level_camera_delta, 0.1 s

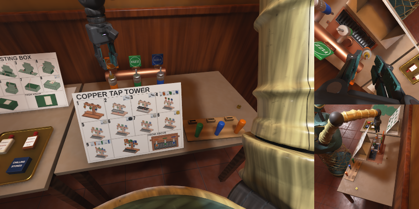R -210 287 562, 0 100 0, -77 0 -64, 37. Base. Camera 1321, 0 69 72, 100 0 0

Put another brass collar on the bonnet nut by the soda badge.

R500496500 B500500500
